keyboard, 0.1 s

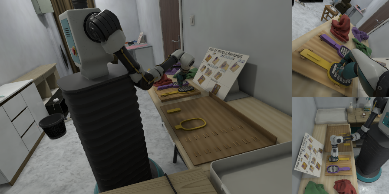R 185 448 1081, 0 100 0, -18 0 98, 0, tips 15 38 123, 16 54 124, 6 44 74, -10 41 65, -21 39 59. Base. Camera 525, -6 42 90, 99 14 0

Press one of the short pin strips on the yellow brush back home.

> a1 f2 z3 index 1 1 0
